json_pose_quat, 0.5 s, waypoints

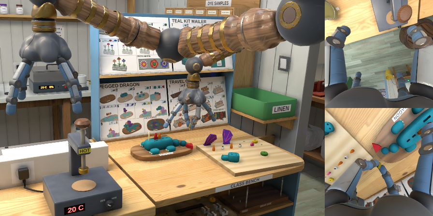R 659 -368 991, 0 0 -100, 88 -48 0, 6, tips 0 -13 179, 136 0 166, 0 12 179, -137 0 165. L 676 449 1257, 0 0 -100, 0 -100 0, 195, tips 0 110 179, 110 0 179, 0 -110 179, -110 0 179. Base. Camera -66 1056 1490, 51 -82 -26, -84 -54 4
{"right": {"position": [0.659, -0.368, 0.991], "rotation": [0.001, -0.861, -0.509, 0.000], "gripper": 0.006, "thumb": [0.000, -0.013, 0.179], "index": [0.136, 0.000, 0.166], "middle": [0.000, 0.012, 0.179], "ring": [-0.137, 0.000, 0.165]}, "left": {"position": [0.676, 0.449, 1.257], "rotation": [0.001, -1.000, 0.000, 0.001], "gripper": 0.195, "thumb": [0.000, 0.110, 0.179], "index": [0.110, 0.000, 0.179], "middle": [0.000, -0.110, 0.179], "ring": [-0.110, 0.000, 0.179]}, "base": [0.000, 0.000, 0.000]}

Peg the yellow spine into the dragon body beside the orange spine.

{"right": {"position": [0.728, -0.282, 0.987], "rotation": [-0.001, -0.860, -0.510, -0.003], "gripper": 0.000, "thumb": [0.000, -0.011, 0.178], "middle": [0.000, 0.009, 0.177], "ring": [-0.137, 0.000, 0.164]}}
